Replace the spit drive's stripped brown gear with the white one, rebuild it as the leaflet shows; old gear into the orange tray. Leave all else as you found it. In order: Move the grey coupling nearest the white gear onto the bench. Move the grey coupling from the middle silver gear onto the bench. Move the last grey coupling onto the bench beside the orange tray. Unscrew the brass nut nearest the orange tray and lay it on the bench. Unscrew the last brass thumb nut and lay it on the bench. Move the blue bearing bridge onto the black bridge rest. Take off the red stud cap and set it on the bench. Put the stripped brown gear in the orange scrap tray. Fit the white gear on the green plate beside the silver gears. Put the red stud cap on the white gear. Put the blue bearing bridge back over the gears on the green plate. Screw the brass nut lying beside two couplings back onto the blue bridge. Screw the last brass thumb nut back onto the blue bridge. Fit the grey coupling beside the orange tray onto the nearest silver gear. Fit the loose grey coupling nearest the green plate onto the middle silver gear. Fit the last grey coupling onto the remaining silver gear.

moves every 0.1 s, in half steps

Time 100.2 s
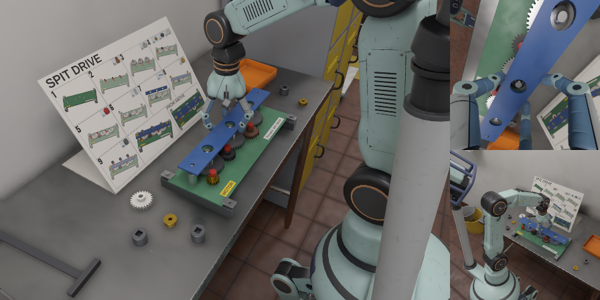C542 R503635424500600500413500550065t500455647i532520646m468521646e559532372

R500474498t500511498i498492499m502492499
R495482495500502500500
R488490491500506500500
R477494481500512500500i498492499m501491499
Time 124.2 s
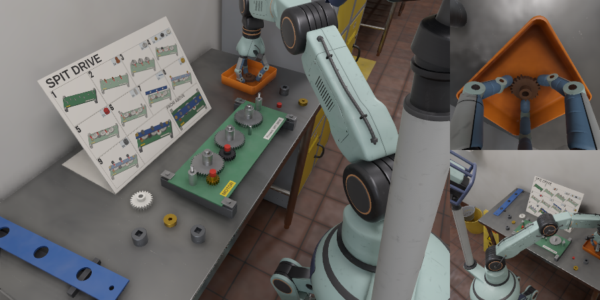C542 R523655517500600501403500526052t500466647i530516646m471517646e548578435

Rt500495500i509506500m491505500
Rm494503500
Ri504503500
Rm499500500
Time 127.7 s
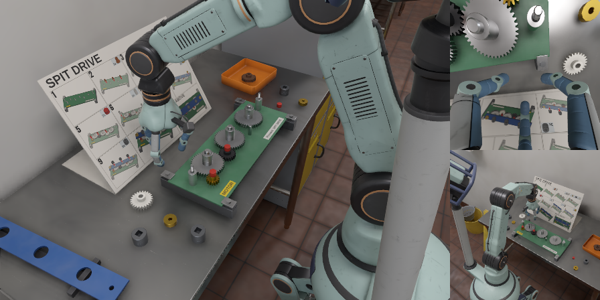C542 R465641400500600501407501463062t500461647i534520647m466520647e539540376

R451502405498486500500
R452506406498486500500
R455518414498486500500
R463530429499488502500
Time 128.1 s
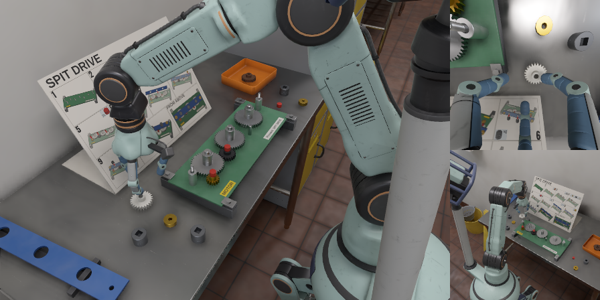C542 R455644380501600501411501453062t500461647i534520647m466520647e533543372

R477532456499490502500
R492528481498494500500
R499518496
R500506500
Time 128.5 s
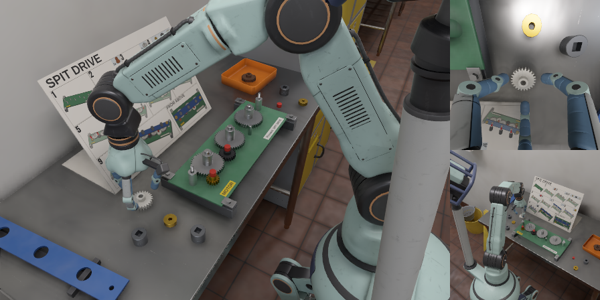C542 R453649376500600500413500450062t500461647i534520647m466520647e528545370

R500500500
hold
hold
R504506501500520500500
R507514503500538500500
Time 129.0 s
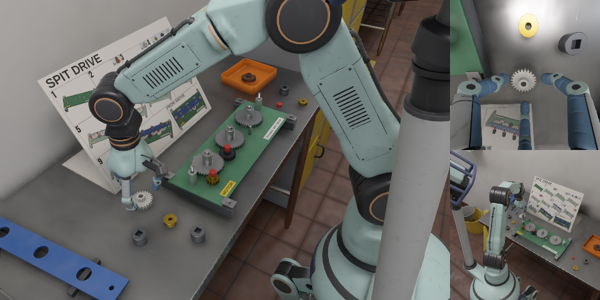C542 R453650376500600500409500459062t500461647i534520647m466520647e529545370

R505522503500528500500
R502528501500512500500t500505500i495497500m505497500
R502526500
R500520500t500505500i495497500m505497500
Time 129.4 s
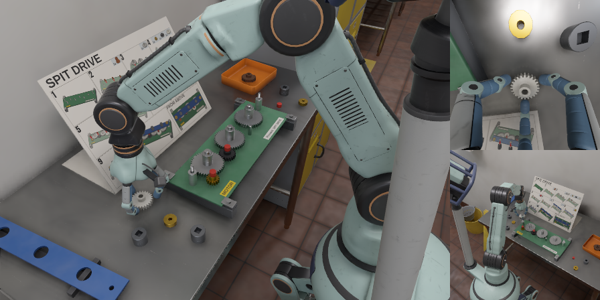C542 R454655376500600500405500468053t500465647i530517647m470517647e527546371

Rt500505500i495497500m505497500
R500504500t500505500i495497500m505497500
Rt500505500i495497500m505497500
Rt500505500i495497500m505497500
Rt500503499i496497498m504498498
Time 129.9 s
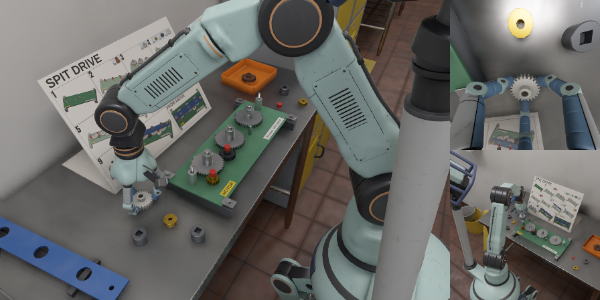C542 R454656376500600500405500468044t500470647i525515647m474515647e526546371

Rt500509497i488493495m512493495
Rt500515494i481489491m520489491
Rt500517493i479488490m521488490
hold
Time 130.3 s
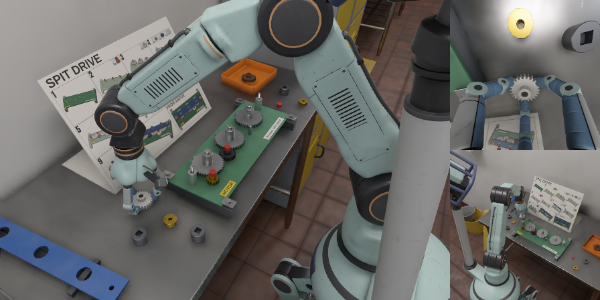C542 R454656376500600500405500468041t500472646i524514646m475514646e526547371

hold
R500488500t500515494
R500474500
R507452504500498500500
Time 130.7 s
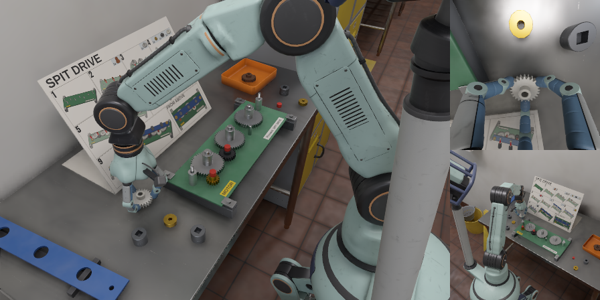C542 R454653376500600500405500468040t500472646i524514646m476515646e527546371

R515434513500496500500
R533430527500496500500
R551434544500494500500
R566446555500494500500
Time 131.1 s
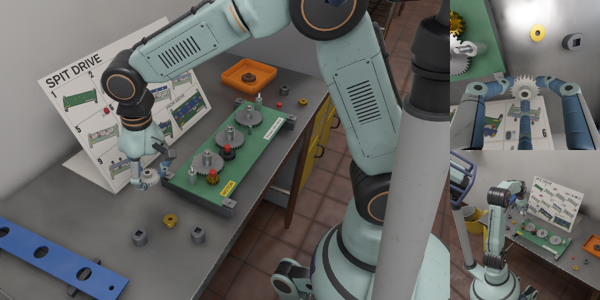C542 R461639382499600500406499465040t500472646i524514646m476515646e539539371

R573462559500494498500
R576474561500494498500
R576482562501494498500
R578488564501494498500m520487490
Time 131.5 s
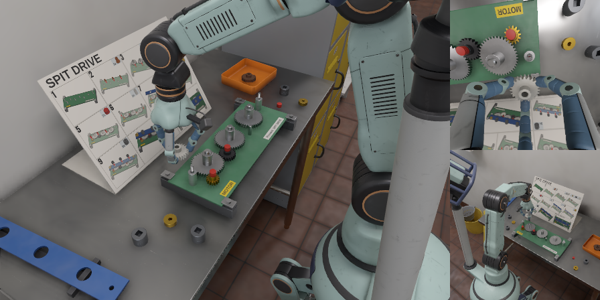C542 R477633395499600500408499461040t500472646i524514646m476515646e552534371

R579492566501494498500
R579494566500494500500
R578496564500494500500
R578498564501496498500
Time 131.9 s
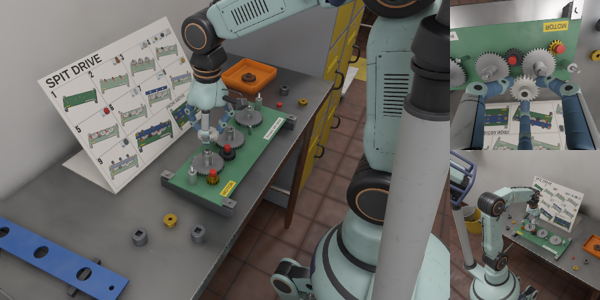C542 R494631409499600499410499456040t500472646i524514646m475514646e561531369

R578498564501494498500
R576500564501494498500
R576504564501494498500
R569518558
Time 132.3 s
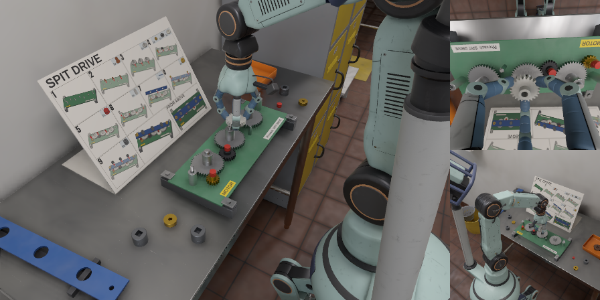C542 R511631423499600500412499452040t500472646i524514646m475514646e564531366

R556528547502496500500
R533530527
R515526513501498498500
R505516503
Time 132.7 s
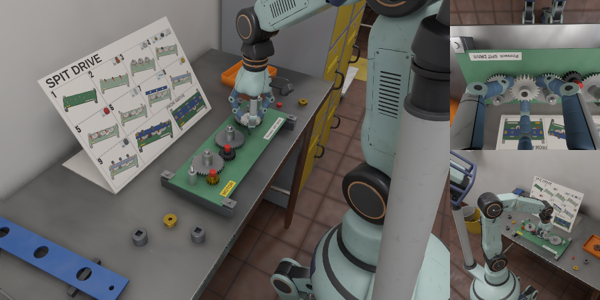C542 R519637430500600500413500450040t500472646i524514646m475514646e563531369

R500506500
Rm519486491
hold
hold
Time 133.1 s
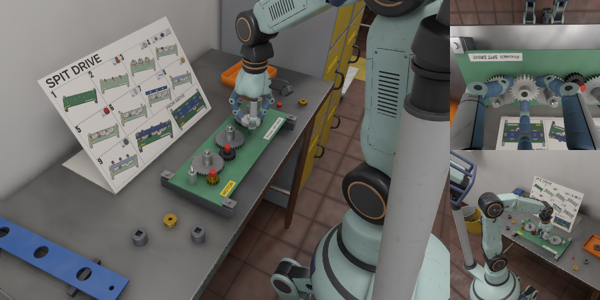C542 R519638430500600500413500450040t500472646i523514646m475514646e562531369

R500502500500496500500
R498506500
R498508500500496500500
R500510500
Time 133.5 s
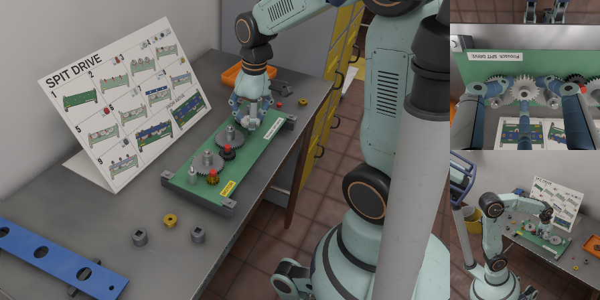C542 R519639430500600500414500448040t500471646i523514646m475513646e562531370

R500512500t500516494i481489491m520488491
R500510500
R500506500
hold
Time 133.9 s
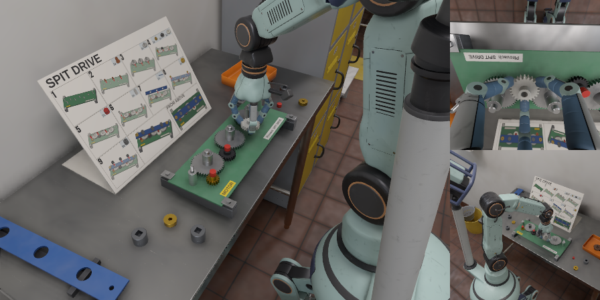C542 R519641430500600500415500448040t500472646i523514646m475514646e561532370

hold
R500508502
R500516500
R500522500
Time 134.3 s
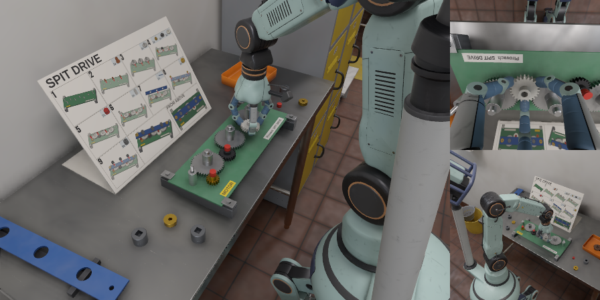C542 R519642430500600500415500448040t500472646i523514646m475514646e561532371

R500524500
R500522500
R500518500t500512496i485491494m516491494
Rt500504498i495497498m506497498
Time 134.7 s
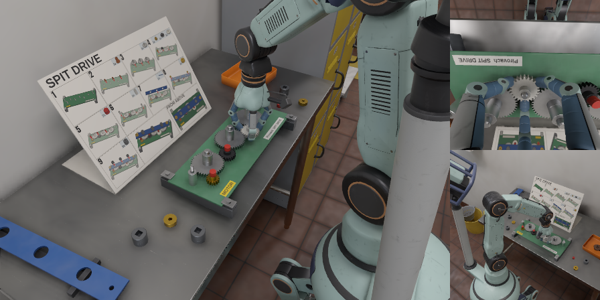C542 R519647430500600500415500448040t500471646i523514646m475514646e559533373

R500504500t500499500i501501500m499500500
Rt500497500i502502500m497502500
Rt500496500i504503500m495503500
Rt500492500i508505500m493504500
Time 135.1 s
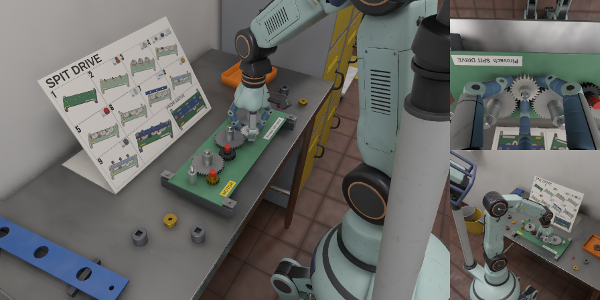C542 R519647430500600500415500448046t500468646i525515646m473515646e559533373

Rt500495500i509505500m492505501
Ri509505501m493505501
Ri507503501m494504501
Ri505502501
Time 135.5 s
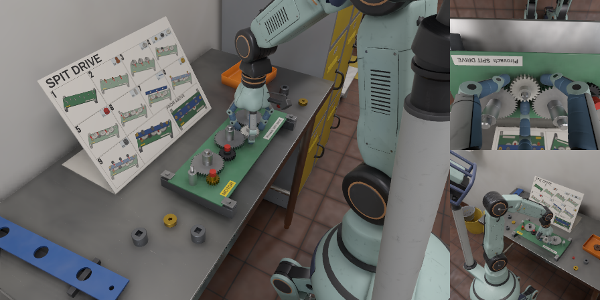C542 R519647430500600500415500448059t500463646i533519646m468518646e559533373

Rm495503501
hold
Ri502501501
R500500500m498502502
R500490500
R500474502i499500500m499501501
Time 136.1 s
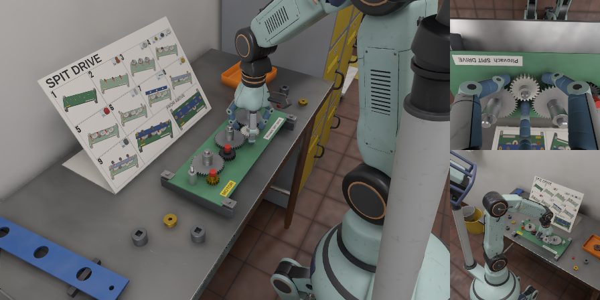C542 R519646430500600500415500448064t500463646i535520647m464521647e559532373

R504448507i497498500m502498500
R511430520500502500500t500505500i495497500m506496499
R527436547t500511500i489494500m512493499
R541454573t500511500i489494499m512493499
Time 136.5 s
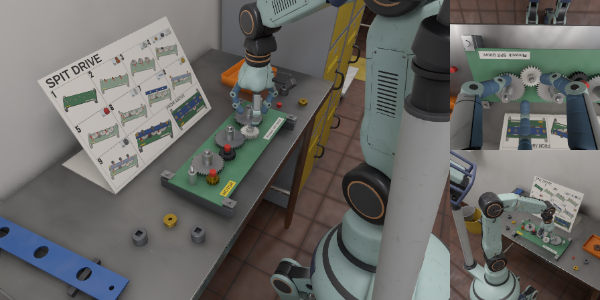C542 R522634435500600501414500449052t500468646i530518647m470518647e562531369

R551476589
R555494594500502500500t500504499i494496498m506496498
R557508598t500503500i497498500m504498500
R557518596t500504499i495497498m505497498
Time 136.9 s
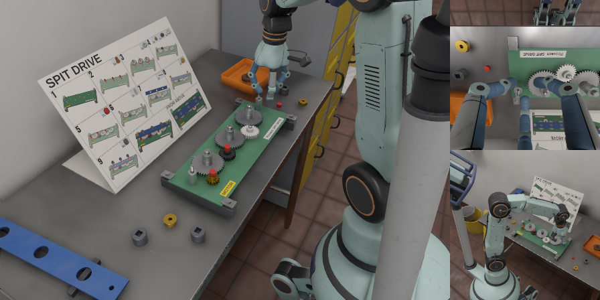C542 R534631455499600500414499449033t500476646i521512646m479512646e559534380

R554530592t500509497i489493495m512493495
R551542587t500501500i498499500m502499500
R541558573t500506498i493496497m507496497
R529568553502502500500t500495502i505503503m494504503
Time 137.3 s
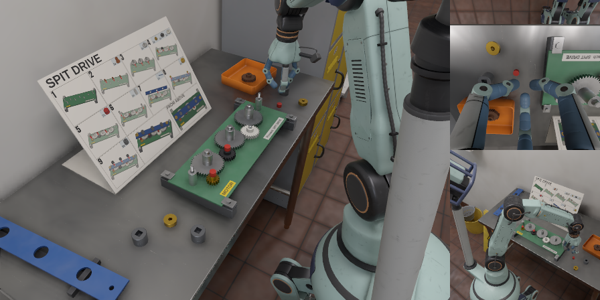C542 R544639474499600499414499449020t500481645i515509644m486508644e558540397

R517560529t500496502i505503503
R507540511
R500520500
hold
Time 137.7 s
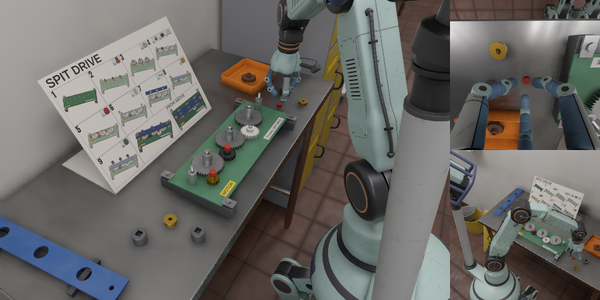C542 R547649478500600500413500450029t500477647i520511647m481511646e558543403

hold
hold
hold
R498506499
R496514499
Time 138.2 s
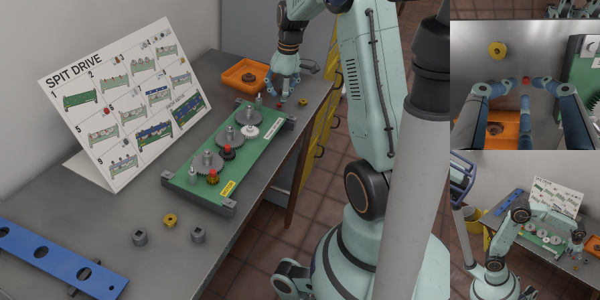C542 R546649477500600500413500450030t500477647i520511647m481512646e557543403

R496524499
R498530499t500505500i495498500m503498501
R500528500
R500520500t500505500i495497500m504497500
